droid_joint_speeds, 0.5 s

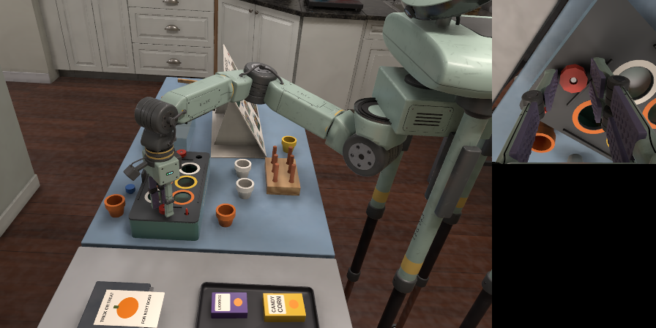R joints 42 100 -85 99 -79 93 19, 731 77 91, 0 0 -100, 63 -78 0, 35. Torso joints 603. Base. Camera 547 804 710, -1 -83 -55, -100 -2 5

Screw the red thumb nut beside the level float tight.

[-0.01, -0.09, 0.08, 0.00, -0.08, 0.09, -2.01, 0.71, 0.000, 0.000, 0.000, 0.000]
